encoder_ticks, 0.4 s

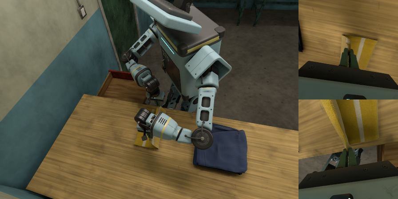R joints 71 -3 -91 103 69 -89 55, 225 116 925, -11 8 -99, 76 -64 -14, 5. L joints 54 56 -60 115 65 -101 103, 362 311 926, -7 12 -99, 77 -63 -13, 5. Torso joints 519. Base. Camera 443 746 1893, -15 -58 -80, -93 37 -10
2850,2015,1011,3215,2838,1030,2669,5,2662,2681,1365,3352,2790,903,3217,5,519,0,0,2048

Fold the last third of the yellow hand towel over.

2834,2070,1034,3197,2863,1069,2589,4,2701,2601,1329,3255,2785,857,3202,4,519,0,0,2048
